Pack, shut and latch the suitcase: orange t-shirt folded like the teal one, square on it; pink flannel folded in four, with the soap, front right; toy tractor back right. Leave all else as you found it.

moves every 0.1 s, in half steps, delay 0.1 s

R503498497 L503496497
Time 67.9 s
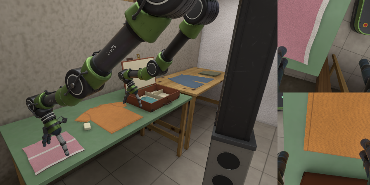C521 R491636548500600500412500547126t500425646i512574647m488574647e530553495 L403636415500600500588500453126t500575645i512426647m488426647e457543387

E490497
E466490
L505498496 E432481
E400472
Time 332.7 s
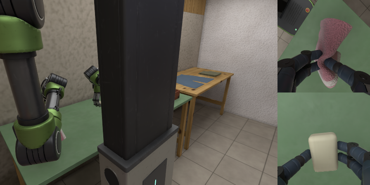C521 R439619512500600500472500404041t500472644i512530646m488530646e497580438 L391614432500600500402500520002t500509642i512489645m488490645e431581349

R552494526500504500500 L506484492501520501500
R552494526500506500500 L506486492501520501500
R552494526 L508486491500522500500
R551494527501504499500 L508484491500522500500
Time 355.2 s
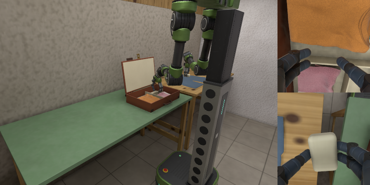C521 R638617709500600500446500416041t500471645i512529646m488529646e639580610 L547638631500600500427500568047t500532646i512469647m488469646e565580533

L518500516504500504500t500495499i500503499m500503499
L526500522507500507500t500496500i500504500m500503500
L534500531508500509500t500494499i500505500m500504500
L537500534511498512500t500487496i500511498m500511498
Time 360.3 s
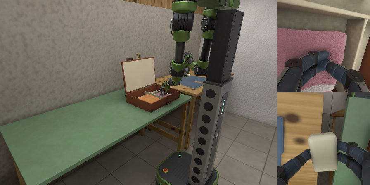C521 R638617708500600500446500416041t500471645i512529646m488529646e639580610 L563658659469591529433458561000t500497641i512501644m488499644e576571560

L494498503
hold
hold
hold
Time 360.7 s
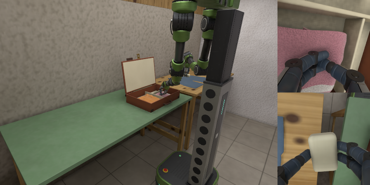C521 R638617708500600500446500416041t500471645i512529646m488529646e639580610 L562657660469591529433458561000t500497641i512501644m488499644e575570560

hold
L499500499
L497500500
L494498503
L493498504501500501500
L491498505503500503500
L491498505
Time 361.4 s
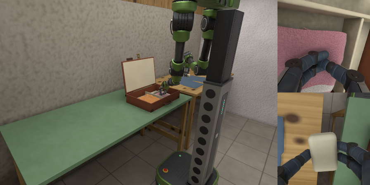C521 R638617708500600500446500416041t500471645i512529646m488529646e639580610 L561658661468590529434457561000t500497641i512501644m488499644e575570562

L491496508503500503500
L490496507503500503500
L490498507503500503500
L491498505504500502500
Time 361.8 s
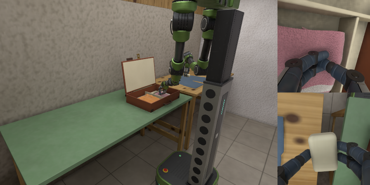C521 R638617708500600500446500416041t500471645i512529646m488529646e639580610 L560657662467589530434455561000t500497641i512501644m488499644e575569564

L493498504
hold
L497496500501500501500
hold
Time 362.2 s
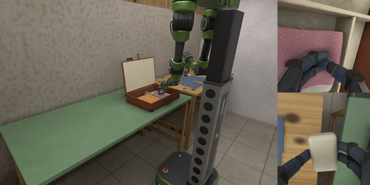C521 R638617708500600500446500416041t500471645i512529646m488529646e639580610 L559657663466589531435454560000t500497641i512501644m488499644e575568564

hold
hold
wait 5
L500494497499500499500
L502488496t500480486m500517490
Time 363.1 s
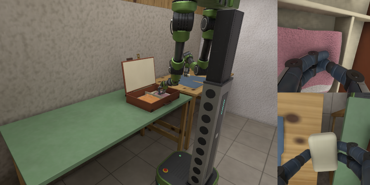C521 R638617708500600500446500416041t500471645i512529646m488529646e639580610 L559657664466588532435453560000t500497641i512501644m488499644e575568564

L505478493496500496500t500487492i500512493m500512494
L509472489495500494500t500501500i500500499m500501499
L515468486490498490500t500514504i500489502m500490502
L520468484486498485500t500512504i500491502m500492502
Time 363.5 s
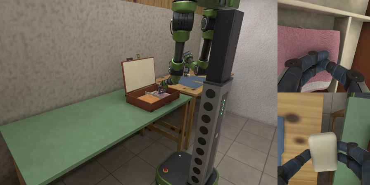C521 R638617708500600500446500416041t500471645i512529646m488529646e639580610 L560654663468590529434457561000t500499641i512498645m488497645e574571560

L526472481484500482500t500515504i500489502m500490502
L530476480484502482500t500511504i500492502m500494502
L532484479484500482500t500508501i500493501m500494501
L532490479484500482500i500496500m500496500
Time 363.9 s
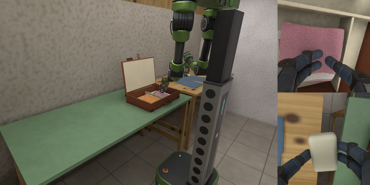C521 R638617708500600500446500416041t500471645i512529646m488529646e639580610 L564649660477595521430469564008t500513646i512488647m488488647e574572557

L532496479482500481500t500504500i500496500m500495500
L532502479484500482500t500503500i500497500
L529506478484500482500t500503500i500497500m500497500
L528508480486500485500i500497500m500497500
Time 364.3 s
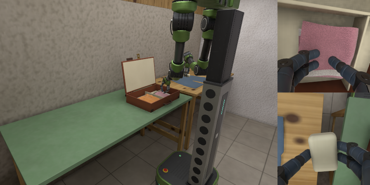C521 R638617708500600500446500416041t500471645i512529646m488529646e639580610 L570649656488599511427484567017t500518646i512484647m488484647e574572557

L520508484489500488500i500498500m500498500
L513508488493500493500t500501500
hold
hold
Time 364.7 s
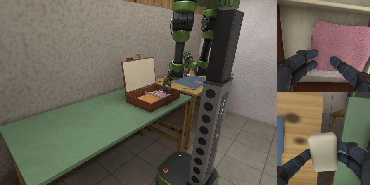C521 R638617708500600500446500416041t500471645i512529646m488529646e639580610 L574651654494600505427492567021t500519646i512482647m488481647e574572558

hold
L500502497
Rm500492499 L500506497500502497500
L503514497500506497500
L502522496499508499500
